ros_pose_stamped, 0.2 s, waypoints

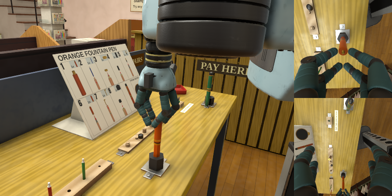R 250 -299 330, 0 0 -100, -97 26 0, 112, tips 19 -66 131, 19 66 131, -19 66 131, -19 -66 131. L 364 112 157, -1 0 -100, -93 37 0, 20, tips 18 18 131, 19 -18 131, -19 -9 131, -19 9 131. Base. Camera 305 626 397, 15 -93 -34, -98 -17 4
right_pose: {position: {x: 0.2500, y: -0.2985, z: 0.3298}, orientation: {x: 0.609, y: -0.793, z: 0.000, w: 0.000}}
right_gripper: {position: 0.1117}
right_thumb: {thumb_x: 0.0186, thumb_y: -0.0659, thumb_z: 0.1311}
right_index: {index_x: 0.0186, index_y: 0.0657, index_z: 0.1312}
right_middle: {middle_x: -0.0186, middle_y: 0.0657, middle_z: 0.1312}
right_ring: {ring_x: -0.0186, ring_y: -0.0657, ring_z: 0.1312}
left_pose: {position: {x: 0.3637, y: 0.1118, z: 0.1570}, orientation: {x: 0.561, y: -0.828, z: -0.001, w: 0.003}}
left_gripper: {position: 0.0200}
left_thumb: {thumb_x: 0.0183, thumb_y: 0.0179, thumb_z: 0.1306}
left_index: {index_x: 0.0186, index_y: -0.0183, index_z: 0.1306}
left_middle: {middle_x: -0.0186, middle_y: -0.0085, middle_z: 0.1308}
left_ring: {ring_x: -0.0186, ring_y: 0.0090, ring_z: 0.1305}
base: {forward: 0.0000, left: 0.0000, turn_left: 0.000}

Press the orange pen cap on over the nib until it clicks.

right_pose: {position: {x: 0.2502, y: -0.2990, z: 0.3297}, orientation: {x: 0.607, y: -0.795, z: 0.000, w: 0.000}}
right_thumb: {thumb_x: 0.0186, thumb_y: -0.0658, thumb_z: 0.1312}
left_pose: {position: {x: 0.3629, y: 0.1121, z: 0.1662}, orientation: {x: 0.561, y: -0.828, z: 0.002, w: 0.001}}
left_gripper: {position: 0.0232}
left_thumb: {thumb_x: 0.0183, thumb_y: 0.0190, thumb_z: 0.1306}
left_index: {index_x: 0.0186, index_y: -0.0193, index_z: 0.1306}
left_middle: {middle_x: -0.0186, middle_y: -0.0166, middle_z: 0.1308}
left_ring: {ring_x: -0.0186, ring_y: 0.0175, ring_z: 0.1305}
